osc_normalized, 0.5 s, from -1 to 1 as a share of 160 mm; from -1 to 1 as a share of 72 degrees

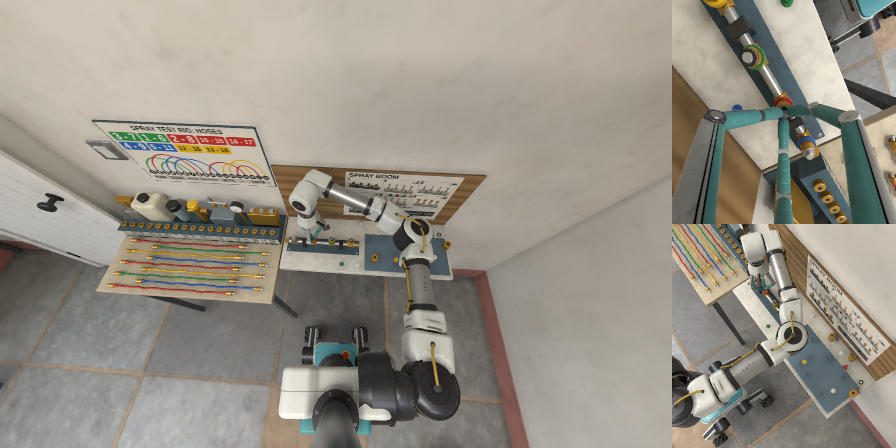R 541 104 91, 0 0 -100, -46 89 0, 7, tips 0 -9 198, 10 5 198, -9 4 198. Base. Camera 124 -3 981, 47 1 -88, 1 -100 0

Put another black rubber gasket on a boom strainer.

[-0.003, 0.000, -0.005, 0.000, 0.000, 0.000, 0.68, 0.000, -0.168, 0.050, 0.174, 0.098, 0.062, -0.177, 0.104, 0.068, 0.000, 0.000, 0.000]
